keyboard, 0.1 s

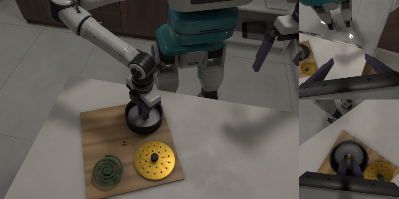R -20 769 488, 0 100 0, 62 0 -79, 17. L 399 551 537, 0 100 0, 98 0 19, 128. Base. Camera 813, 0 81 59, 100 0 0

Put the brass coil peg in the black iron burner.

R> z17
